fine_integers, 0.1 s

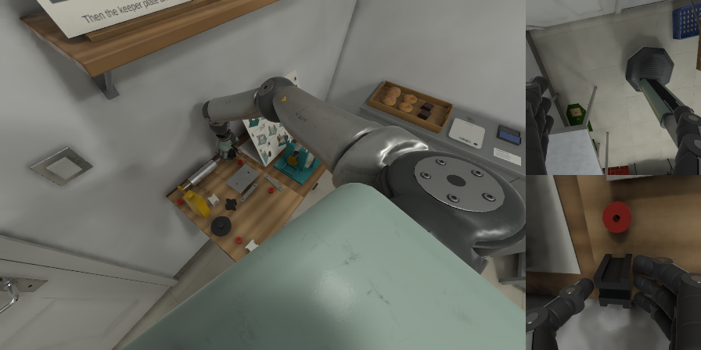R 702 -272 48, 19 -16 -97, -24 95 -21, 42, tips 0 -30 145, 23 29 146, 0 29 147, -23 29 146. L 294 470 577, 0 -2 -100, 0 -100 2, 126, tips 0 76 145, 23 -74 147, 0 -74 147, -23 -74 147. Base. Head -36 56. Camera 112 -40 762, 45 -33 -83, -59 -81 0
70198,-27182,4845,-3898,29341,-2799,4176,0,-3025,14459,2303,2893,14634,0,2921,14706,-2303,2898,14647,29393,47002,57682,31236,47,-46,12610,0,7574,14486,2303,-7404,14655,0,-7404,14655,-2303,-7405,14655,0,0,0,-6256,9818

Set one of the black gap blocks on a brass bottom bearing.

70202,-27184,4843,-3896,29342,-2798,3318,0,-2622,14458,2303,2494,14634,0,2359,14650,-2303,2446,14647,29394,46994,57685,31244,47,-27,12610,0,7574,14486,2303,-7404,14655,0,-7404,14655,-2303,-7405,14655,5,4,0,-6230,9813
